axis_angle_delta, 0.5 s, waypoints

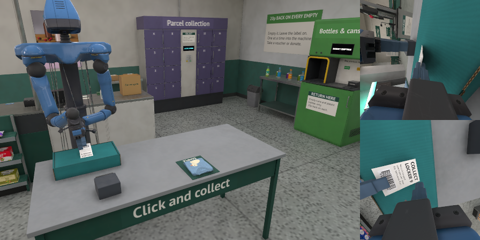R 520 -37 154, 16 5 -99, 99 0 16, 0. L 433 -7 129, 91 -1 -41, -41 0 -91, 0. Base. Camera 2018 -93 830, -84 43 -34, 46 89 -1

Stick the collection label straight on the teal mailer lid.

right position: -0.4 2.5 -3.1; rotation: -0.97 0.25 -0.01 2.6
left position: -0.8 0.0 -2.4; rotation: -0.04 -1.00 0.05 1.3; gripper: 0.2
base: 0.0 0.0 0.0
